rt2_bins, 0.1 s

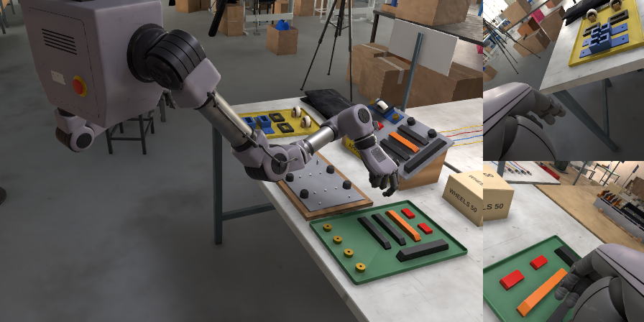R 508 -567 104, 11 -4 -99, -26 -96 1, 30, tips 15 24 124, 22 69 125, 5 69 125, -11 40 65, -27 38 59. L 440 300 131, 0 0 -100, -100 0 0, 96, tips 15 12 123, 26 -105 124, 5 -106 125, -16 -106 122, -40 -102 103. Base. Camera -547 -845 773, 69 52 -50, 61 -79 2

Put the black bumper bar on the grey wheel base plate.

0 120 112 129 127 125 121 175 128 128 128 128 128 128 128 128 128 128 128 128 128 128 128 128 128 128 128 128 128 0 128 128 128 128 128 128 128 128 128 128 128 128 128 128 128 128 128 128
